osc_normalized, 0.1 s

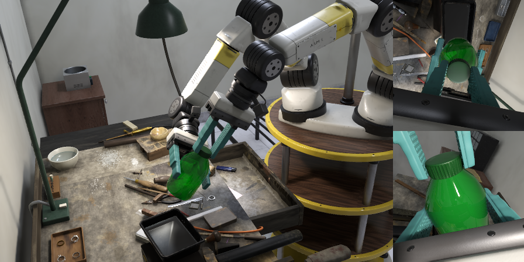R 762 -254 233, 83 50 -25, 55 -62 56, 77. L 721 -232 297, 34 -45 -83, 58 -59 56, 37. Camera 1494 165 818, -78 -42 -47, -45 89 -5

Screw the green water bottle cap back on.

[0.000, 0.000, 0.000, 0.000, 0.000, 0.000, -0.30, -0.003, -0.001, 0.000, 0.000, 0.000, 0.000, -0.12]
